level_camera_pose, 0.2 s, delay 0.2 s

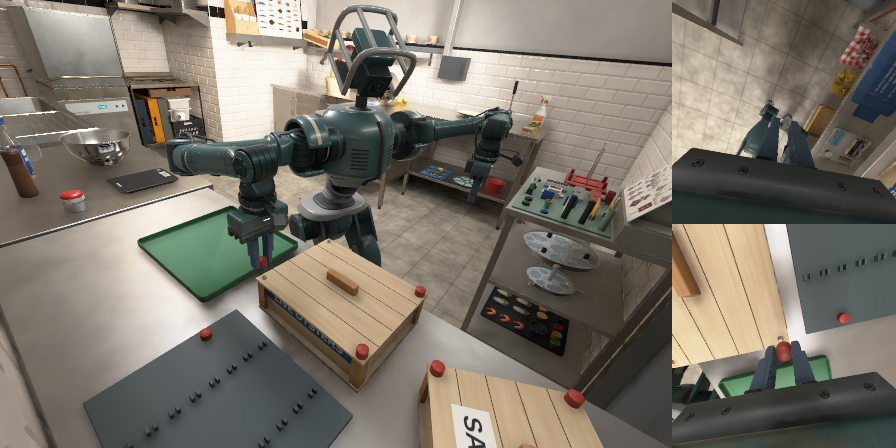R -126 398 507, 0 100 -1, -66 -1 -75, 21. L 458 377 859, 0 100 0, -49 0 -87, 14. Base. Camera 543, 4 51 86, 100 -8 0
R469599377500600499434499425021 L615594465500600500451500413014 B500500500

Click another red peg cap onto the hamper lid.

R469599378500600499434500425000
